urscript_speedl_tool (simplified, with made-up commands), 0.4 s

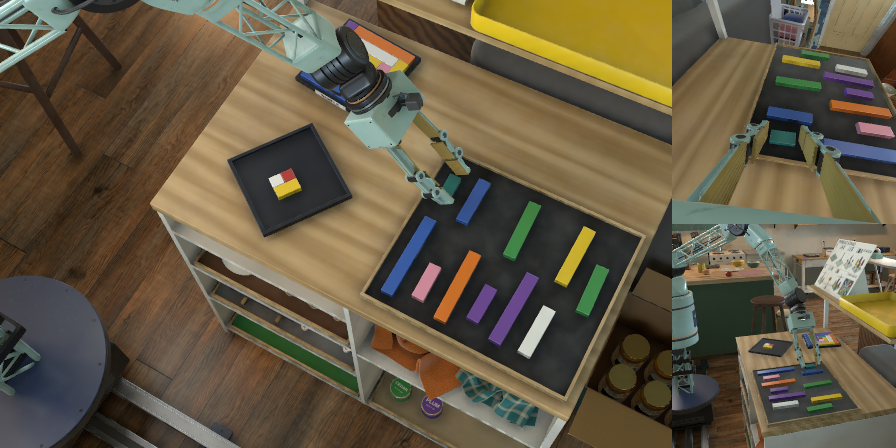R 104 1472 825, 58 75 -32, -48 -1 -88, 61. Base. Camera 2293, -7 89 45, 100 8 0

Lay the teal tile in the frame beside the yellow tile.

speedl(in_tool([0.000, 0.000, 0.000, 0.00, 0.00, 0.00]), a=5)
rq_move(192)
set_base([0.000, 0.000, 0.000])
